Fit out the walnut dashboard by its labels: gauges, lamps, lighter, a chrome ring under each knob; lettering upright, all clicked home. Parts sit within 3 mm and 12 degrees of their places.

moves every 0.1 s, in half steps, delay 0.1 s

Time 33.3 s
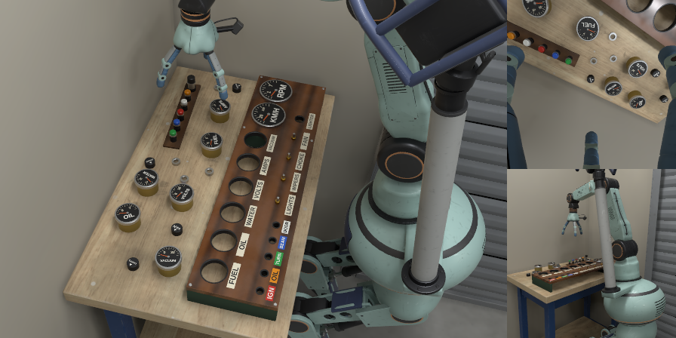C549 R478703496500600500477500403142t500418647i571541647m429541647e561628469

hold
B496500500
B487500500
B481500500
B484500500
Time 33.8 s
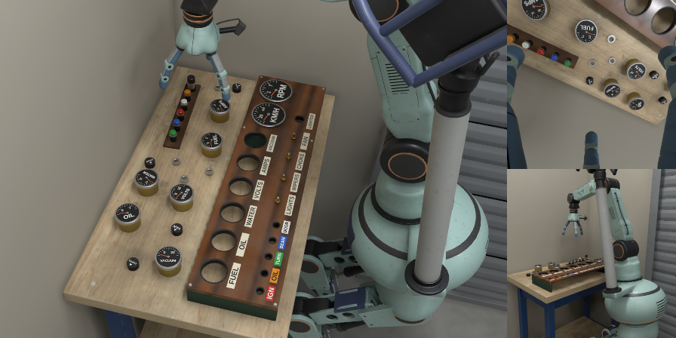C549 R481704496500600500477500403142t500418647i571541647m429541647e563628468

hold
hold
hold
hold
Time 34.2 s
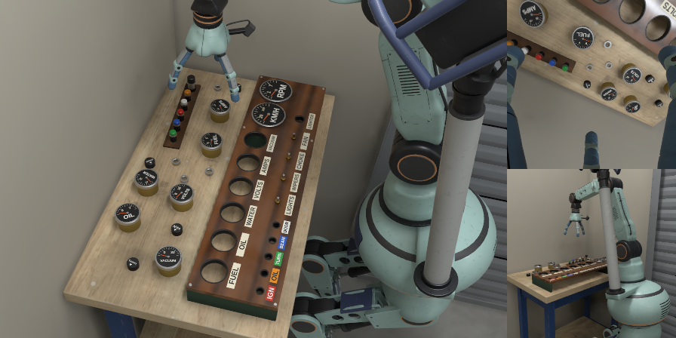C549 R484704495500600500477500403142t500418647i571541647m429541647e567628467

hold
hold
hold
R494504491t500512500i490494500m510494500
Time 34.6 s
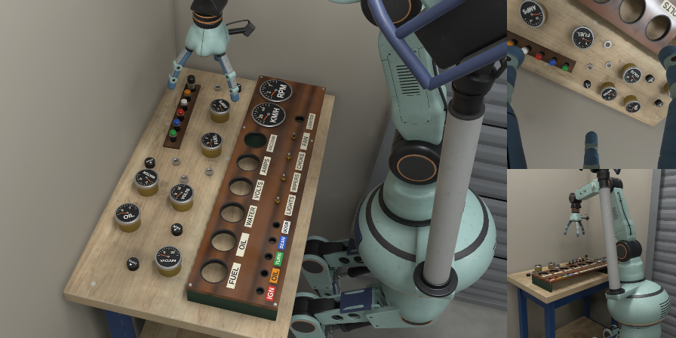C549 R484703495500600500477500403142t500418647i571541647m429541647e567628467

R485512481500504500500
R470526466500514500500t500511500i491495500m509495500
R458542450500524500500t500507499i491495499m509495499
R449554440500534500500t500506500i491495500m509495500
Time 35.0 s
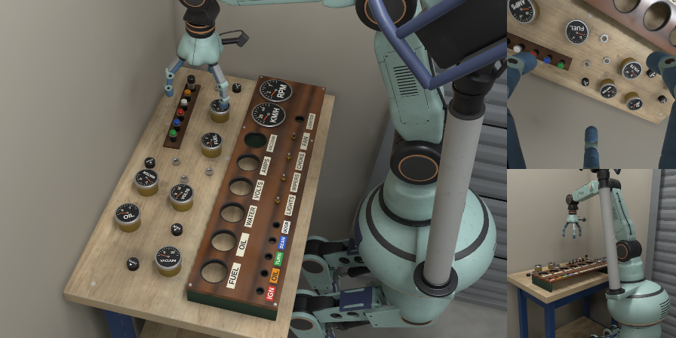C549 R480708489500600500470500405122t500431647i560535647m440535647e564629467

R446558434500540500500t500505500i491495500m509495500
R446560432500544502500t500506500i490494500m510494500
R446562432498546502500t500507500i490494500m510494500
R446562432498546500500t500508500i490494500m510494500
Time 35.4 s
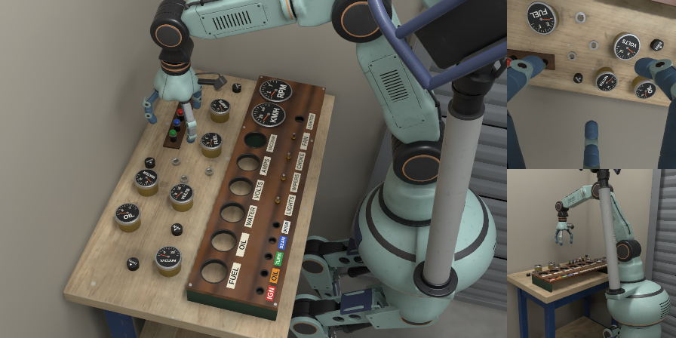C549 R468721475500600501443501418099t500438647i549528647m451528647e553634465

R444562433498544500500t500508500i492495500m508495500
R444562433498544502500t500508500i496498500m504498500
R444562433500546502500t500508500i497498500m503498500
R446562434500544500500t500508500
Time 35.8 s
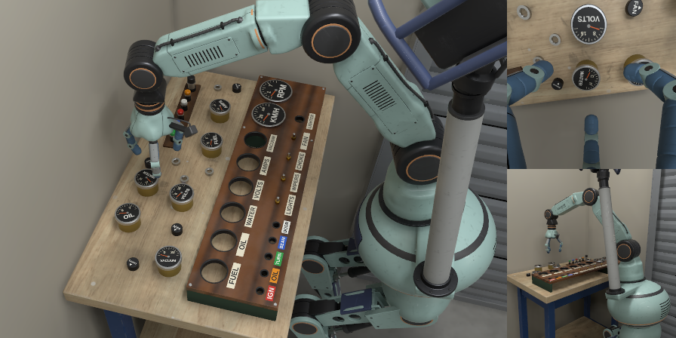C549 R456734460500600500418501442080t500448647i540523647m460523647e540643461

R446564434498544502500t500500499i494497499m506497499
R451558439498536502500t500505499i488493498m512493498
R457552446500528502500i496498499m504498499
R469540464500518502500t500503500i504502500m496502500
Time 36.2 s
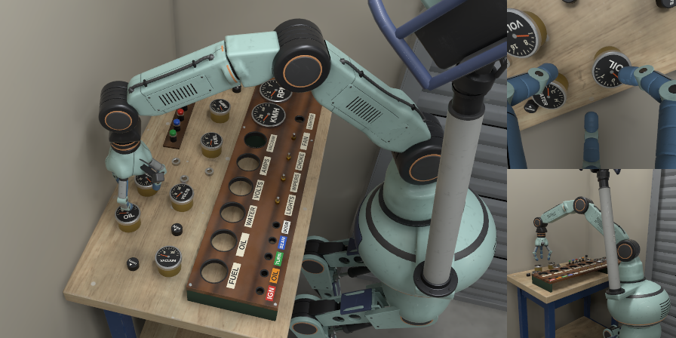C549 R445748446501600500405501469065t500454646i533519646m467519646e528655455

R483526481i507504501m493504501
R494512491
hold
hold
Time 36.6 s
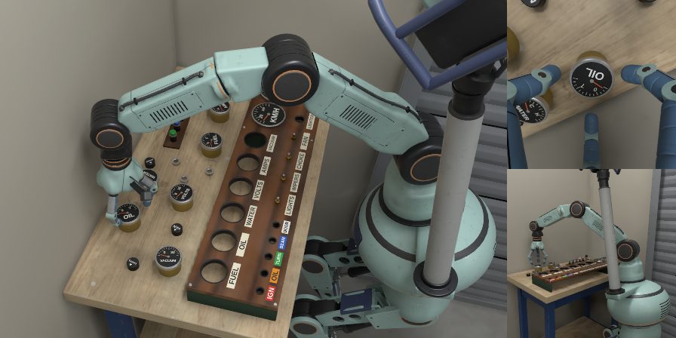C549 R441753442500600501403500474072t500456646i538522646m462522647e523662452

hold
R500516500t500505500i496498500m504498500
R500532500
R500532500i496498500m504498500
R500522500t500504500i496497500m504498500
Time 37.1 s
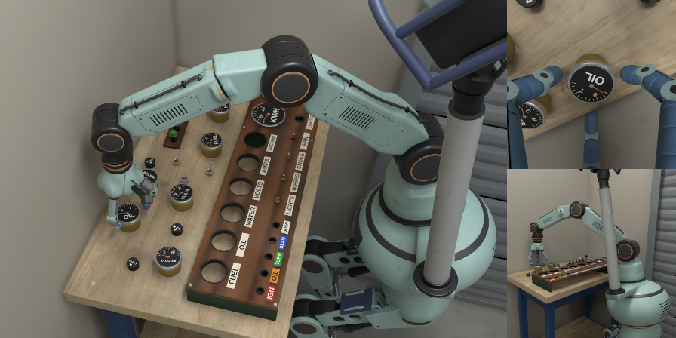C549 R441756442500600501403500474067t500459646i536521647m464521647e523663452

R502512500t500504500i496497500m504497500
Rt500504500i496497500m504497500
Rt500504500i495498500m504497500
Rt500504500i495498500m505498500
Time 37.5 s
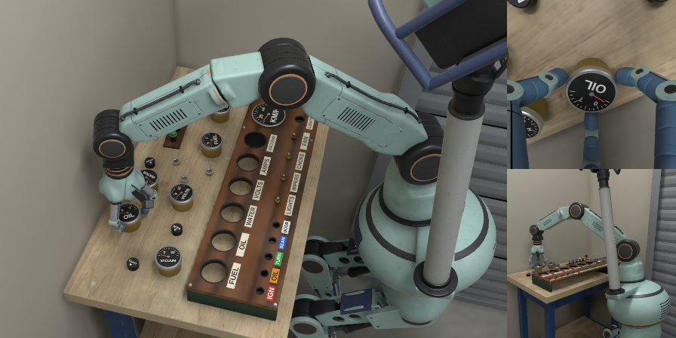C549 R441759442500600500403500474057t500463646i532518647m468518647e522664452

Rt500500501i499500500m501500500
R500498500t500506498i491495497m509495497
R502488500t500512496i484490494m517491494
R510474498500496500500t500517494i478487491m522488491
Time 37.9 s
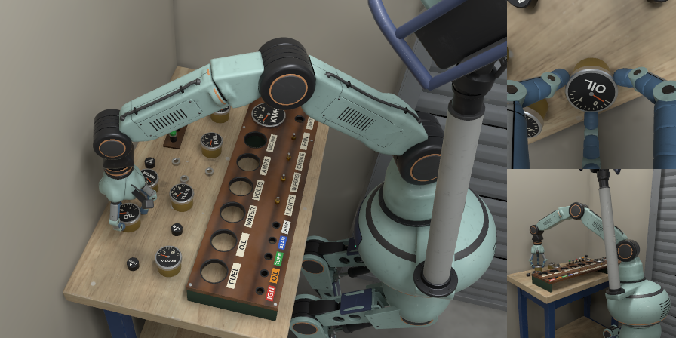C549 R442759442500600500403500474053t500465646i530517647m470517647e522664452

R536460488500484500500
R565450477500470500500t500515495i479489491
R586450470500458500500
R597456466500450498500
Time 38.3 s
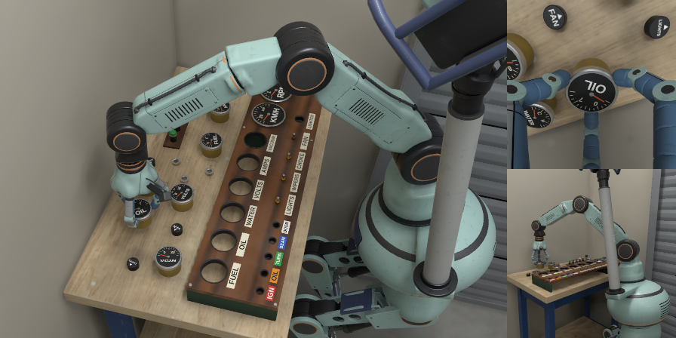C549 R451750438499600500409499459051t500466646i530516646m471517646e529654452

R601462465500448498500i479489492
R603464464500448498500
R605468464500448498500
R605472464500448498500
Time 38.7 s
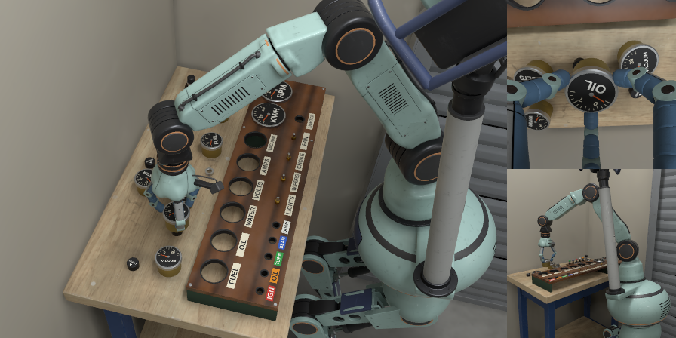C549 R473742430499600500432499427051t500466646i529516646m471516646e546639452

R597480466500452498500
R588490470500460498500
R561504478500476498500
R532514489
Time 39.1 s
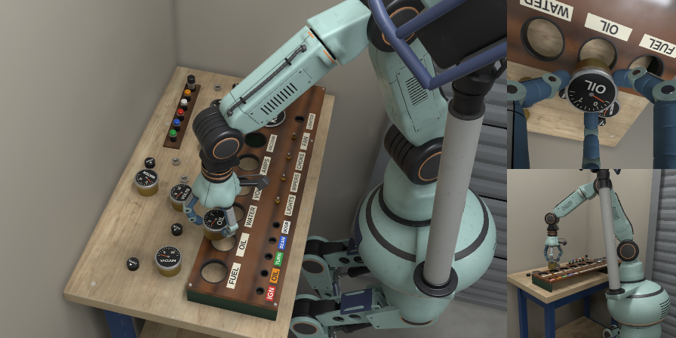C549 R494738423499600500459499409051t500466646i529516646m471516646e561630453

R511512495500498498500
hold
hold
hold
R500510498
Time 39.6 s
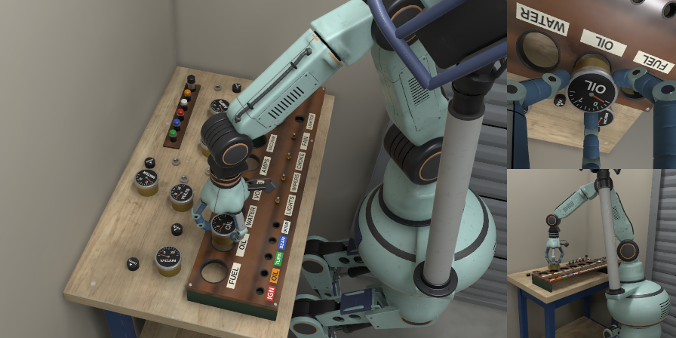C549 R496740422500600500461500408051t500466646i529516646m471516646e563629453

R499522496502500500500
R500532498
R500538498
R502536500
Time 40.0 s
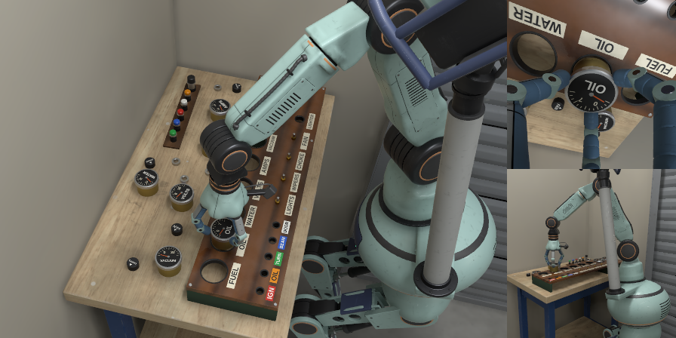C549 R496745422500600501461501408051t500466646i529516646m470516646e560631452

R500530500
R500518500
hold
hold
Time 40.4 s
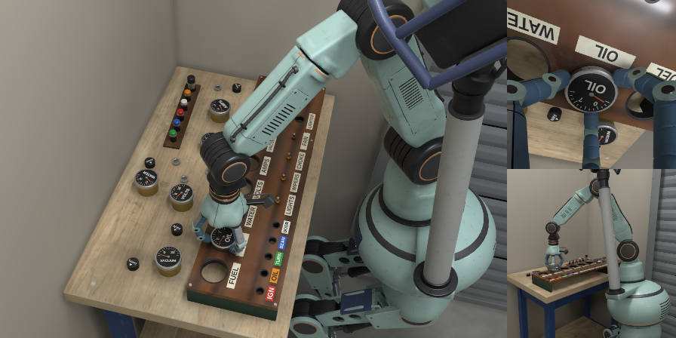C549 R496751422500600501461501408051t500466646i529516646m471516646e557632451

Rt500511497i484492495m516491495
R500496500t500504499i494497499m506497499
R500492500t500499500i501500500m499501500
R500486500t500497500i503501500m497502500
R500484500t500496500i503502500
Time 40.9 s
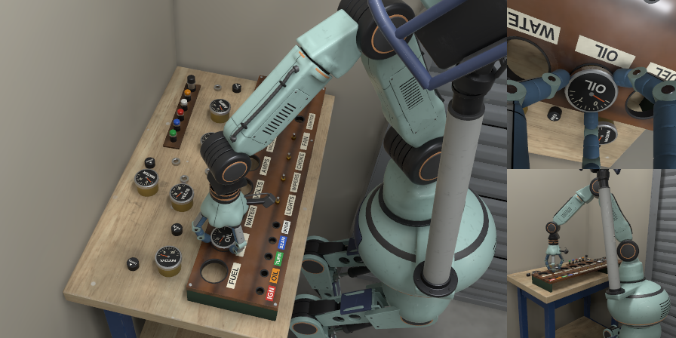C549 R496750422500600501461500408053t500465646i530517647m469517647e557632451

R500486500m498501500
Ri502502500m498501500
R500498500
Rm499501500
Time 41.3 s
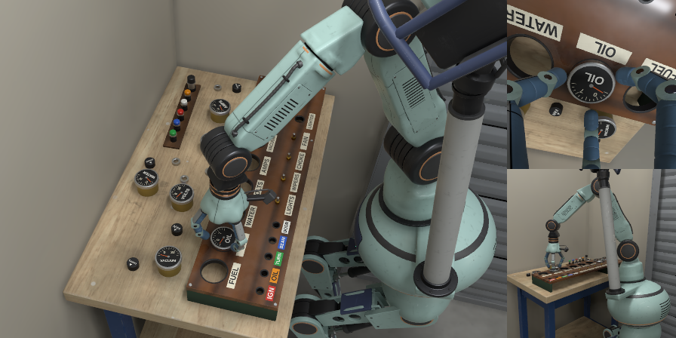C549 R496748422500600501461500408060t500462646i533519647m467519647e559631451

hold
Rt500504501i495498500m505498500
R500502502
Rt500504500i496497500
R500502500t500506500i496497500m504497500
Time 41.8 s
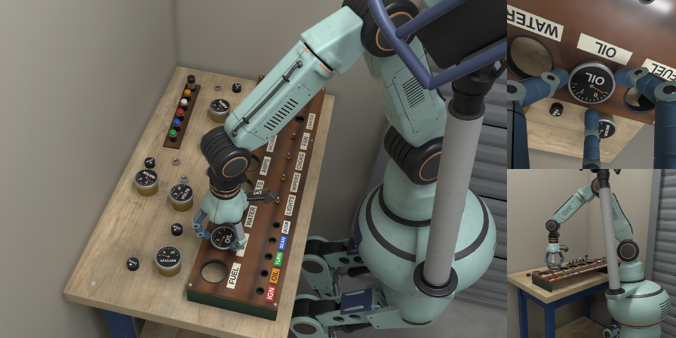C549 R496748422500600501461501408054t500465647i530518647m470518647e559631451

Rt500506500i496497500m504497500
Rt500505500i495498500m504497500
Rt500505500i495498500m504498500
Rt500505500i495497500m505498500
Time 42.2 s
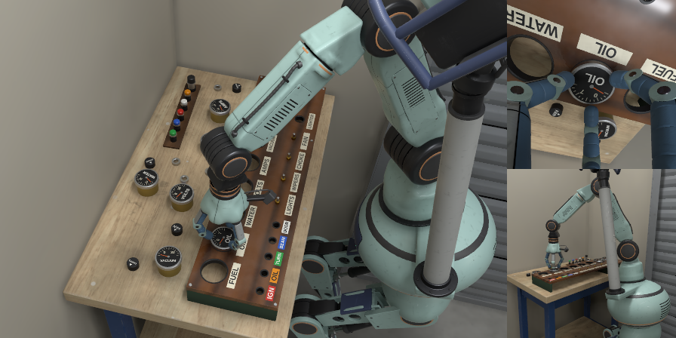C549 R496748422500600501461500408042t500471647i526515647m474515647e558631451

Rt500505500i496497500m504498500
Rt500505500i496497500m504497500
R500502500t500505500i496497500m504497500
R500510500t500505500i495497500m504497500
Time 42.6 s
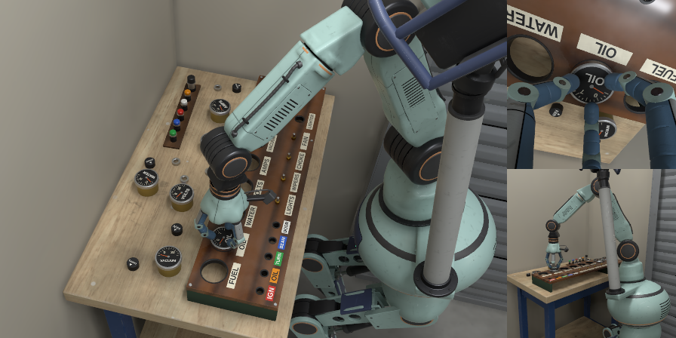C549 R496748422500600501461500408031t500477647i521512647m479512647e558631451

R500518500t500505500i495498500m505498500
R500524500t500505500i495498500m505498500
R500532500t500506500
R500532500t500506500i495497500m505497500
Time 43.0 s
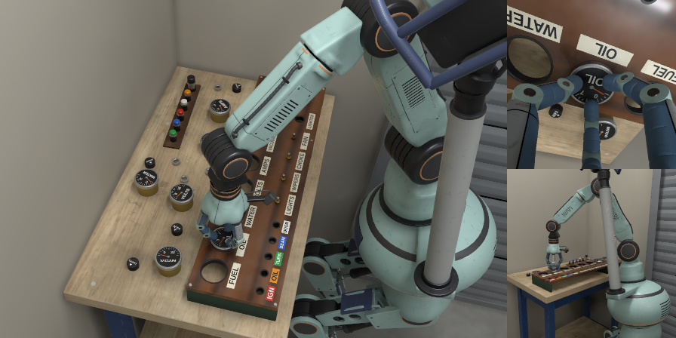C549 R496749422499600500461500408026t500480647i519511647m482511647e558632451

Rt500507499
Rt500507499i494496499m506496499
Rt500508499
R500532498t500497499i501500499m498501499
R497520497t500480498i515507499m483509499
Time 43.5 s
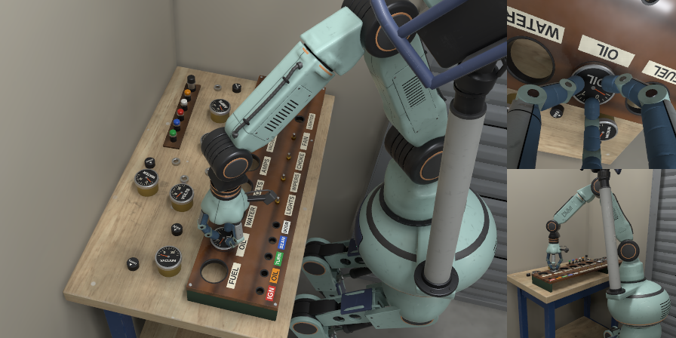C549 R496749422500600501461501408020t500483648i517511647m486509647e558632451

R498504498t500466497i527514498m470516498
R497482515t500463498i530517499m467519499
R497468540t500481499i526515498m475514498
R491472570t500500501i505503500m496503500
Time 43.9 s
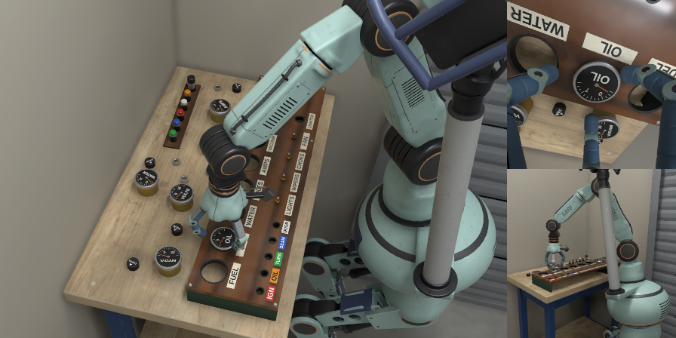C549 R496747424500600501461501408081t500449644i541523645m458524645e559631452

R485484598t500508503i495498502m505497502
R484494608t500507502i492496502m508496502
R486500612i494497501
R485504614
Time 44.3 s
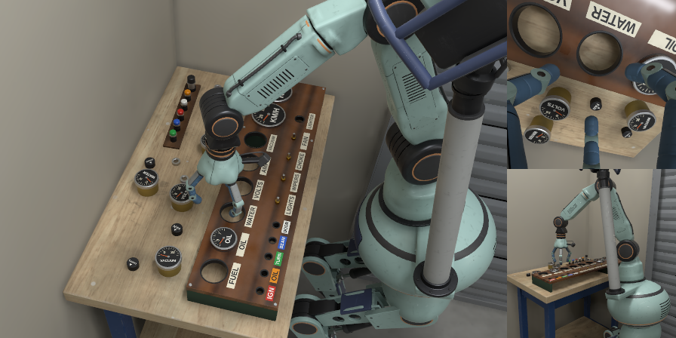C549 R493744446500600500461500408076t500455647i541523646m459523646e562629458

R485506614
R484508612m501499500
R484508612
R484510612
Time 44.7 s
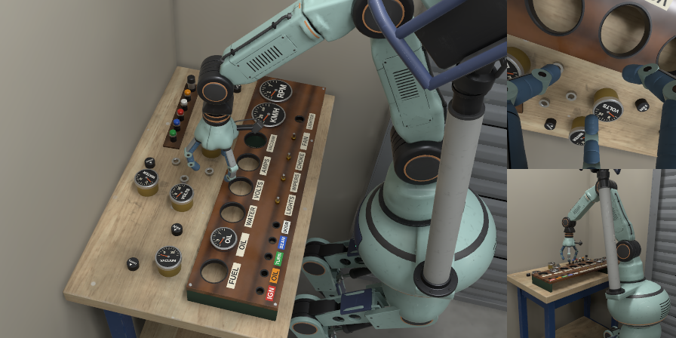C549 R490745471500600500461500408074t500455647i539522646m461523646e561630463

R484514612500502500500
R485520604
R488526591
R491528561
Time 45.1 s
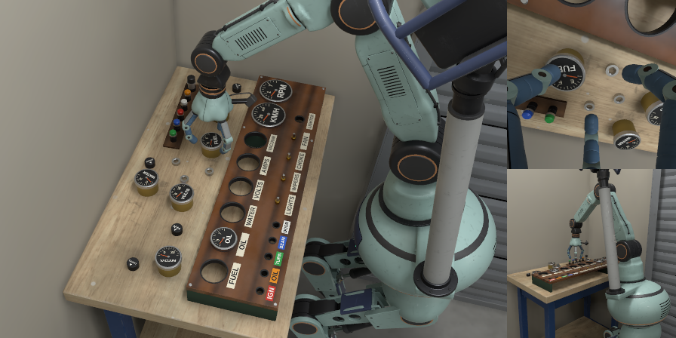C549 R487748494500600499460499408073t500455647i539522646m461522646e555634471

R494524530
R498514511
hold
hold
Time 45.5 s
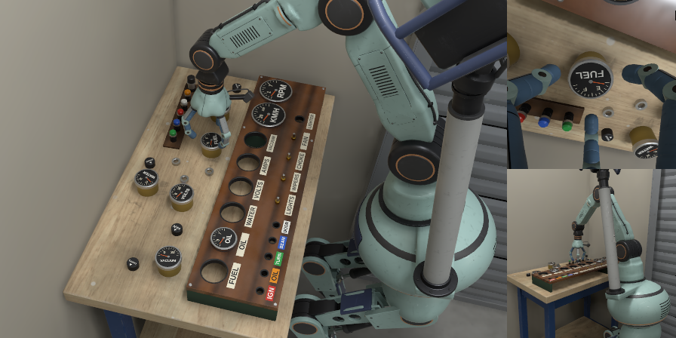C549 R486753501500600499460500408073t500455647i539522646m461522646e551637475

hold
R500516500t500505500i496498500m504498500
R500530502
R498530502t500505500i496498500m504498500
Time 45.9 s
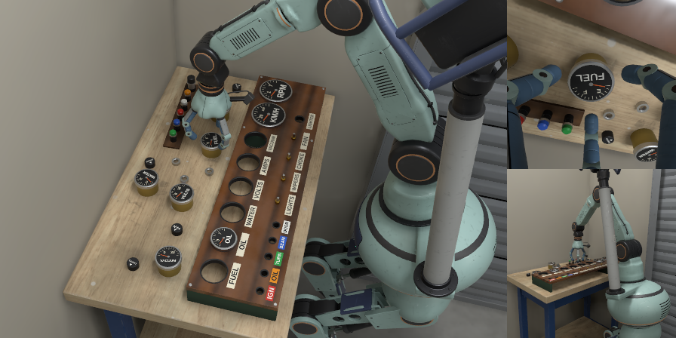C549 R486755501500600500460500408069t500457647i537522646m463521646e550638475

R498522500t500505500i496498500m504498500
Rt500506500i496498500m504498500
Rt500506500i496498500m504498500
R500500500t500506500i496498500m504497500
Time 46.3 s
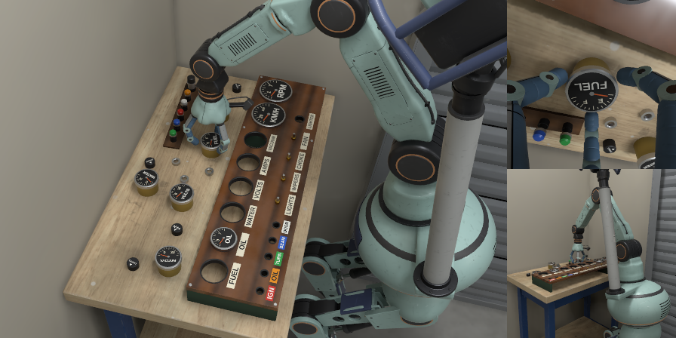C549 R486759501500600500460500408058t500464647i533519646m467519647e548640476

Rt500501500i496497500m504497500
Ri501500500m504497500
R500498500t500507498i493495498m507496498
R500484500t500515495i485491495m514492495
R501466496t500520493i478488491m520489491
